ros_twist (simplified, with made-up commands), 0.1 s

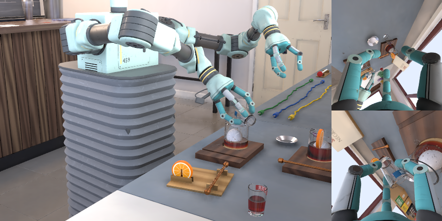R 580 3 898, 76 9 -64, -44 80 -41, 37, tips 0 -21 147, 26 14 147, -25 14 147. L 563 326 989, 58 -28 -77, 68 68 27, 60, tips 0 44 146, 21 -12 147, -38 -23 147. Base. Camera 1202 -1074 1249, -63 72 -27, 75 66 0

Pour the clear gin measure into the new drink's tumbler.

right_twist: {linear: {x: -0.027, y: -0.028, z: 0.005}, angular: {x: 0.95, y: 0.43, z: -1.02}}
right_gripper: {position: 0.022}
right_thumb: {thumb_x: 0.000, thumb_y: 0.000, thumb_z: 0.000}
right_index: {index_x: 0.000, index_y: 0.000, index_z: 0.000}
right_middle: {middle_x: 0.000, middle_y: 0.000, middle_z: 0.000}
left_twist: {linear: {x: 0.000, y: 0.000, z: 0.000}, angular: {x: 0.00, y: 0.00, z: 0.00}}
left_gripper: {position: 0.060}
left_thumb: {thumb_x: 0.000, thumb_y: 0.000, thumb_z: 0.000}
left_index: {index_x: 0.000, index_y: 0.000, index_z: 0.000}
left_middle: {middle_x: 0.000, middle_y: 0.000, middle_z: 0.000}
cmd_vel: {linear: {x: 0.000, y: 0.000}, angular: {z: 0.00}}
